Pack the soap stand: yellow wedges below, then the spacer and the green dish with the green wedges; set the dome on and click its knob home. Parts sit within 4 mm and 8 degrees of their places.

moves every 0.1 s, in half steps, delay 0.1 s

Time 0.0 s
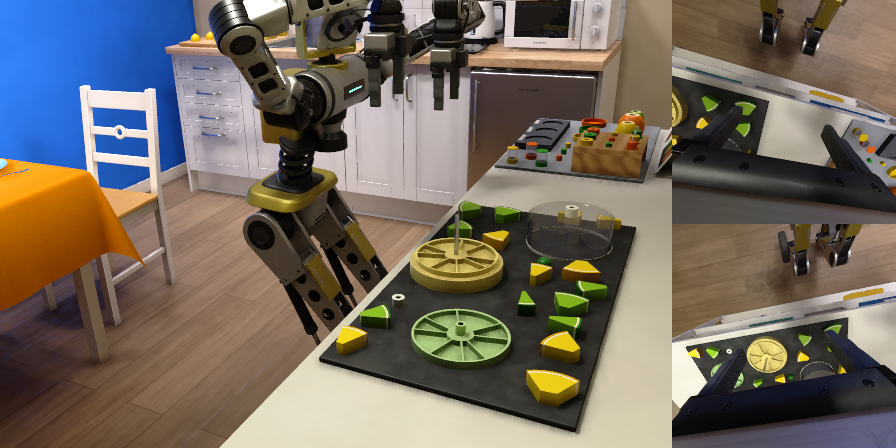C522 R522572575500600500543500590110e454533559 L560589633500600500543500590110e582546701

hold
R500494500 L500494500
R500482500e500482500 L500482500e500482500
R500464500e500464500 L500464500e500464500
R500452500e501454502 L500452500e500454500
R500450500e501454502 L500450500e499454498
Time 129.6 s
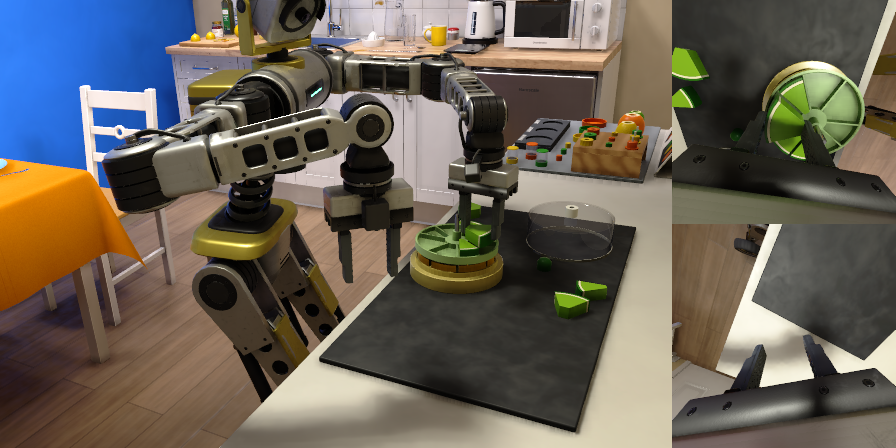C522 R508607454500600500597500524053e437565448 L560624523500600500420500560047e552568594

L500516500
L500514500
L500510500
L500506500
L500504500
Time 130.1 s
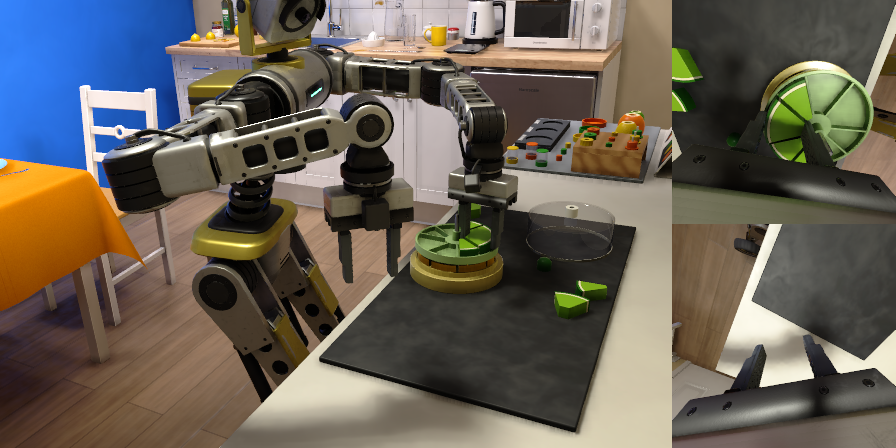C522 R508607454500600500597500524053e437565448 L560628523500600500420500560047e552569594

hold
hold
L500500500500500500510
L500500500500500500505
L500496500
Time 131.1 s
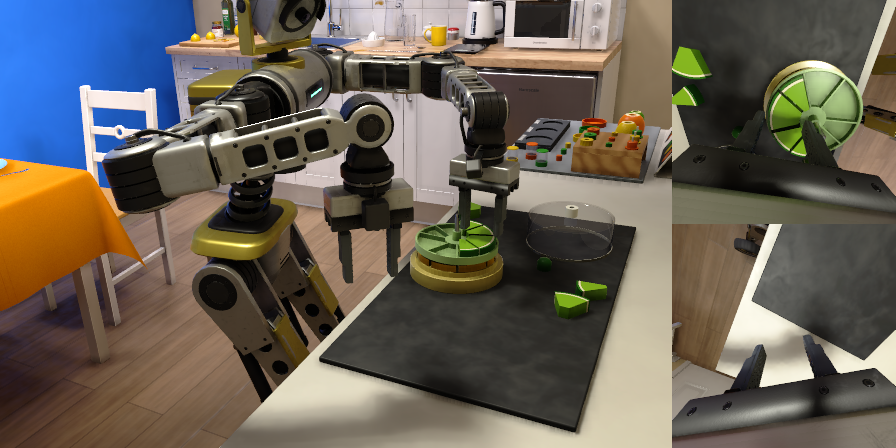C522 R508607454500600500597500524053e437565448 L560616524500600500418500557052e553561596

L501426586500454500507
L499458612500446500500
L497488624501444502511
L494520623501444502500
L496546615501444502500
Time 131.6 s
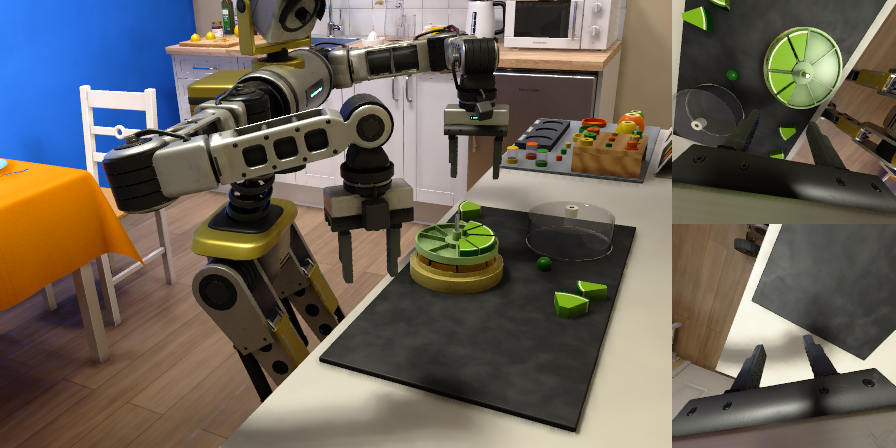C522 R508607454500600500597500524053e437565448 L560603549500600499401500517065e560557625

L494574601503444500500
L495594582501448502500
L496602556501458502500
L497598532501470502500
L498578514
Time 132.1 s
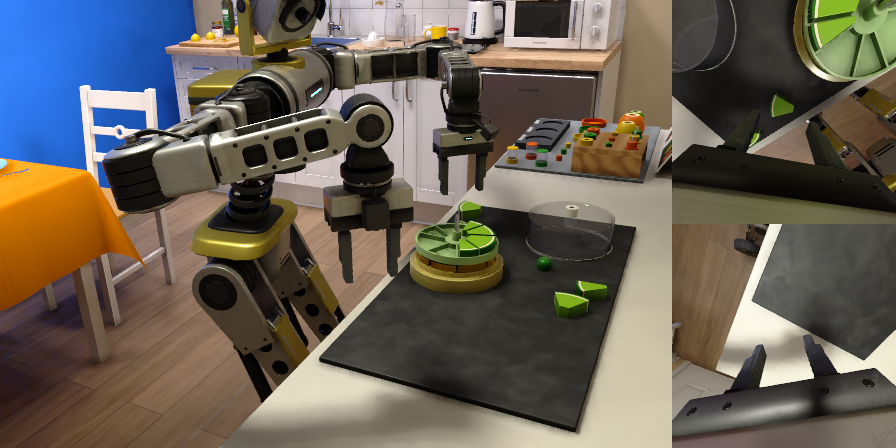C522 R508607454500600500597500524053e437565449 L559625571500600500404500472065e558569644

L501552504500496500500
L500528500e500504497
L500512500e500498497
L500502500
hold
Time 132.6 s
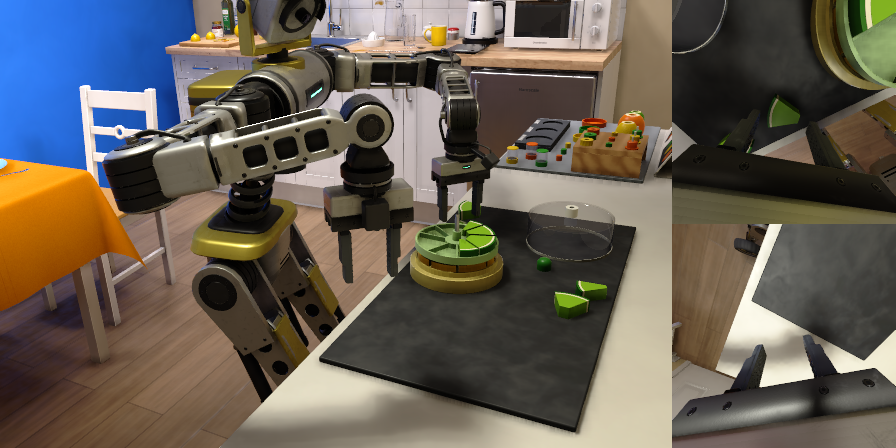C522 R508607454500600500597500524053e437564448 L559635572500600500405500468065e558572644

hold
hold
L500514500
L500526500
L500532500
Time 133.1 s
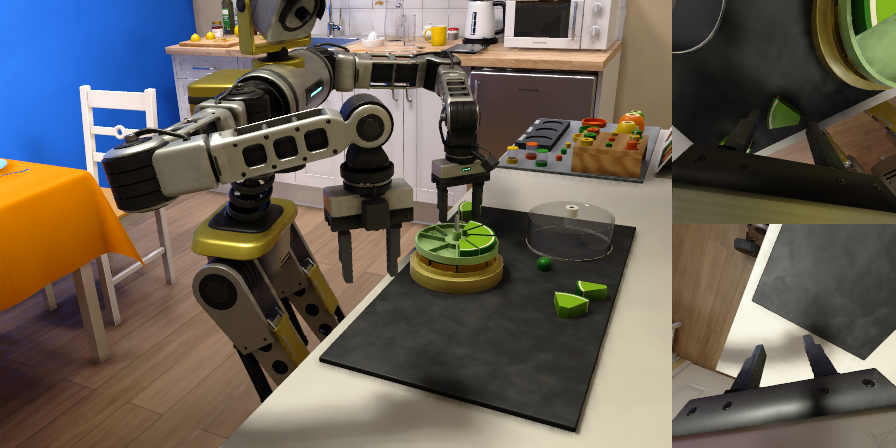C522 R508607454500600500597500524053e437564449 L559638572500600500405500468065e558573644

L500528500
L500520500
L502512499
L500506500
L500502500500500500460
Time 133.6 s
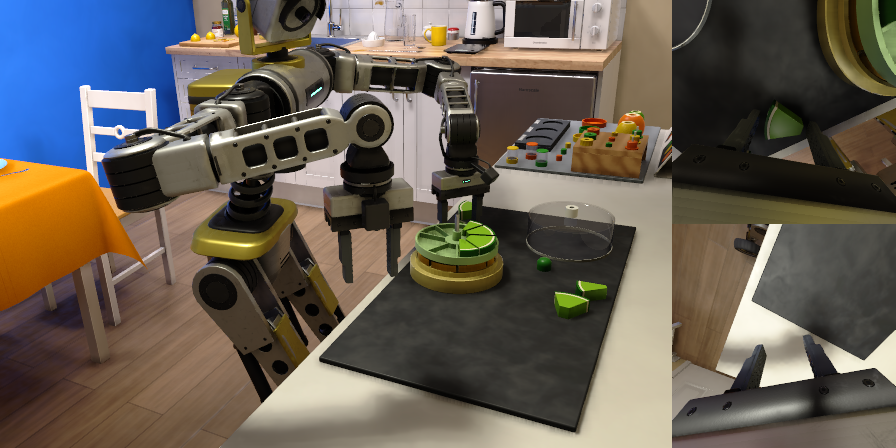C522 R508607454500600500597500524053e437564449 L559643572500600500405500468065e558576643

L500500500500500500460
L500500500500500500460
L500500500500500500490
L500496500500500500490
L500478500500502500490
L499452498500510500500
L497422492500536500500
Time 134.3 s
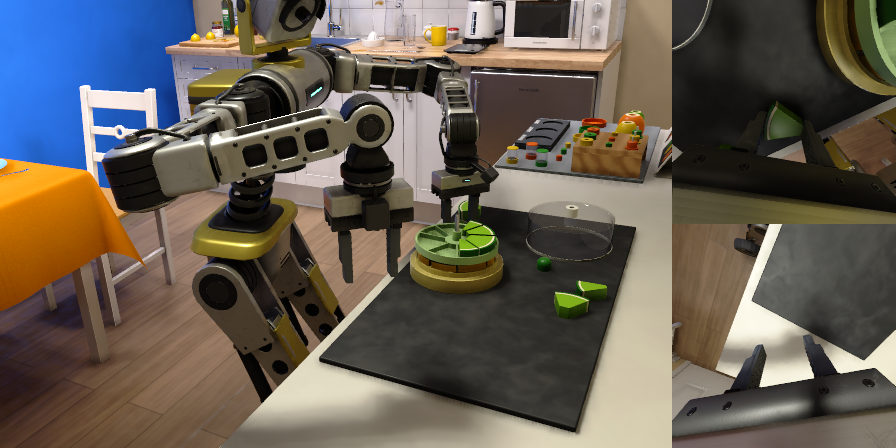C522 R508607454500600500597500524053e437564449 L559640572500600500405500470047e558573643

L495400484500566500500
L491394469500588500500
L487400454501600502500
L482412438503604500500
L478422426500604500500
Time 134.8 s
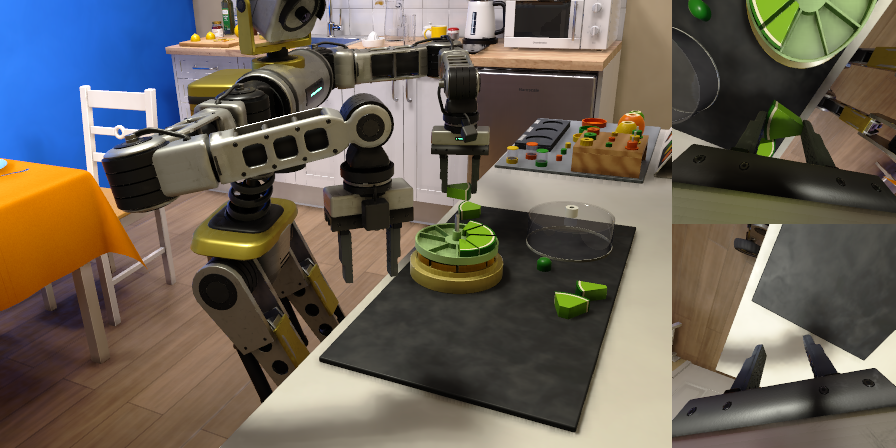C522 R508607454500600500597500524053e437564448 L557614564500600500408500540047e560560634

L474438414500604500500
L472454405500604500500
L470474396500606500500
L469492395497606500500
L470516396497606500500
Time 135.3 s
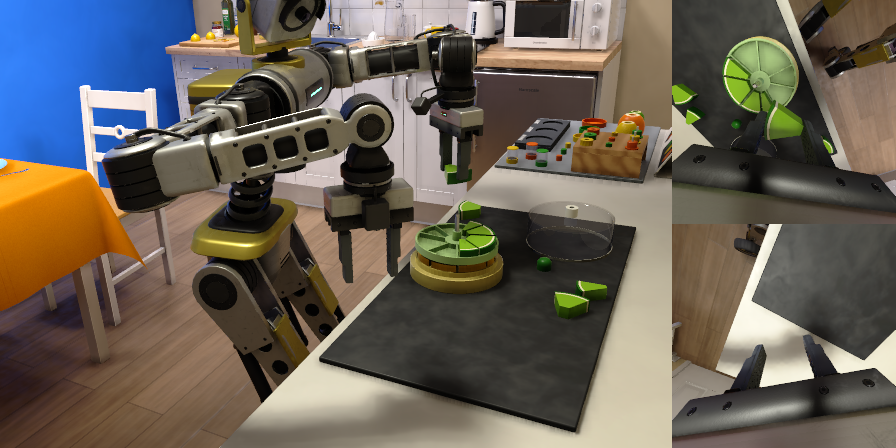C522 R508607454500600500597500524053e437564448 L549601539500600501482499598047e557556607

L474540404497600500500
L481570426499578498500
L489586453499554498500
L497576480499528498500
L501554494
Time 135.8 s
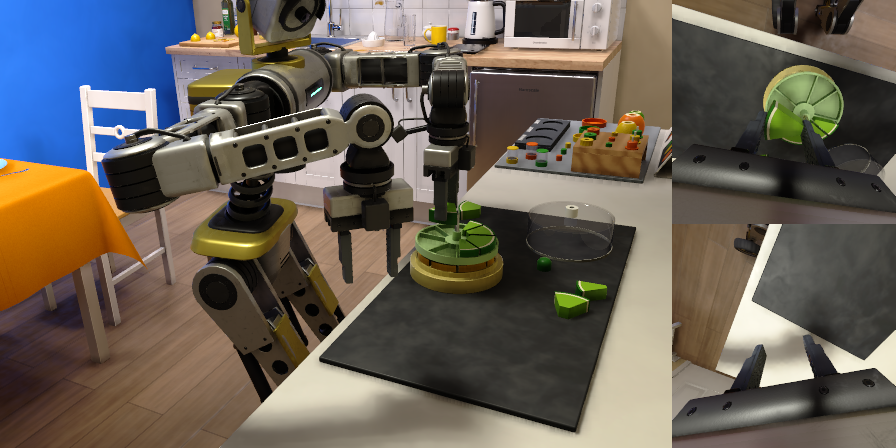C522 R508607454500600500597500524053e437564448 L544616520500600501551499586047e550564591

L501530502
L501514502
L501506502
hold
hold
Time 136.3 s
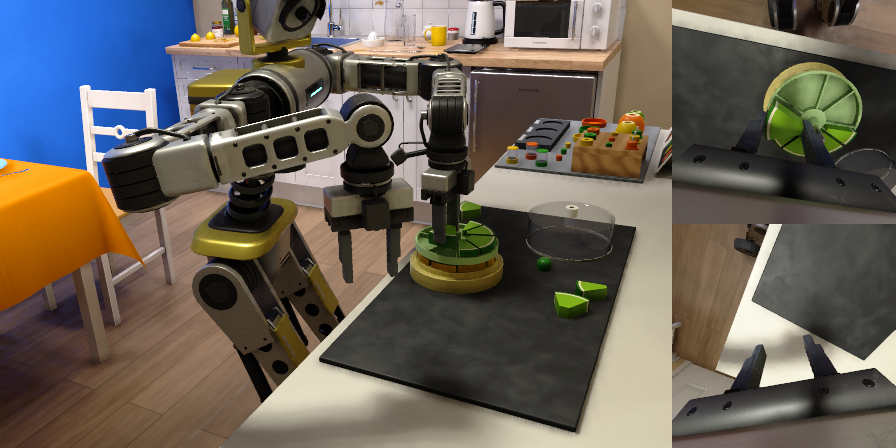C522 R508607454500600500597500524053e437564449 L544622519501600500552500586047e551567591

hold
hold
L501502502501500504500
L501506502502502506500
L501510502502500506500
L498514501
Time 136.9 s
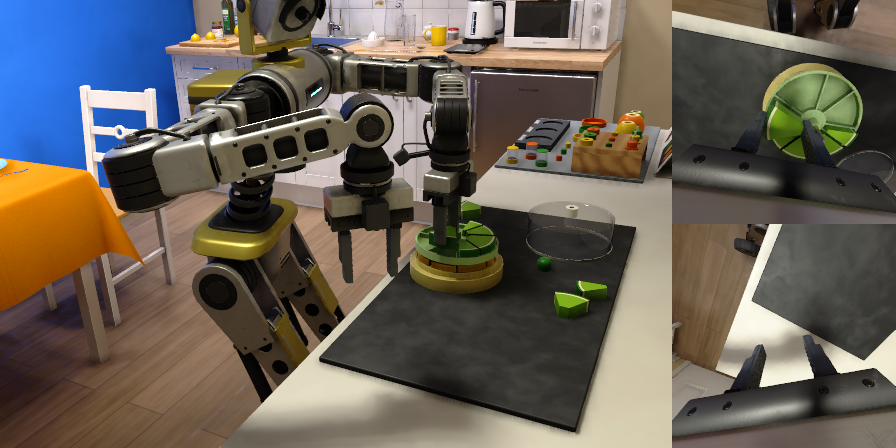C522 R508607454500600500597500524053e437564449 L544623520497600501552501585047e551568591

L500516500
L500516500
L500514500
L500512500
L500508500
